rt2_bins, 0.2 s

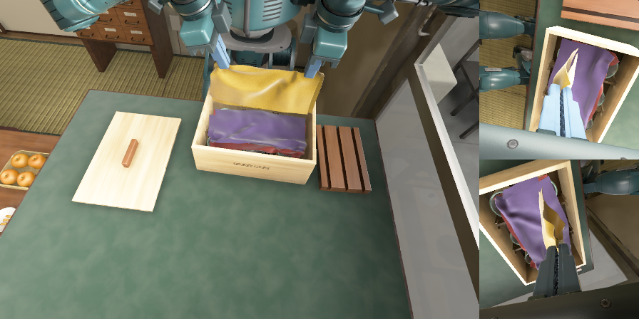R 382 -26 992, -15 31 -94, -99 4 17, 2. L 382 155 991, -17 -5 -98, 98 -3 -17, 2. Base. Camera 828 56 1342, -52 -5 -85, -12 99 2

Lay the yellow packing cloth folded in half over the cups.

0 119 129 125 129 133 128 255 119 129 125 129 132 128 255 128 128 128
